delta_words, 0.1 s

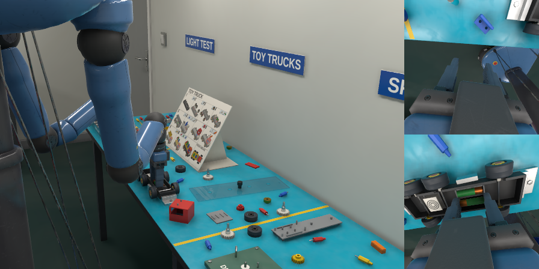R -159 629 1381, 0 100 0, 41 0 -91, 49. L -356 577 1553, 0 100 0, 33 0 -94, 52. Base. Camera 668, 0 31 95, 100 -1 0

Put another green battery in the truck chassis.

R right 1 tipaway 0 close 10 B500500500
